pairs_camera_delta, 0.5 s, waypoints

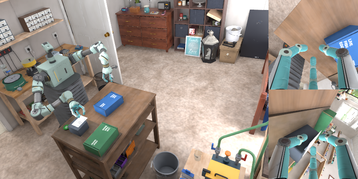R -447 220 1689, 63 69 -36, 14 -55 -82, 37, tips 0 -27 147, 23 13 146, -23 13 147. L -237 -93 1930, 14 79 59, 76 30 -58, 36, tips 0 26 147, 22 -13 146, -23 -13 147. Base. Camera 2053, -13 -79 -60

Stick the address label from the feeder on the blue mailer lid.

R: position x=+3 y=+2 z=-2 rotation rx=+0.0 ry=-0.1 rz=-0.1 grip=-9 thumb thumb_x=+0 thumb_y=+5 thumb_z=+0 index index_x=-4 index_y=-2 index_z=+0 middle middle_x=+4 middle_y=-3 middle_z=+0 | L: position x=+0 y=+0 z=+0 grip=+1 thumb thumb_x=+0 thumb_y=+0 thumb_z=+0 index index_x=+0 index_y=+0 index_z=+0 middle middle_x=+0 middle_y=+0 middle_z=-1 | base forward=+0 left=+0 turn_left=+0.0
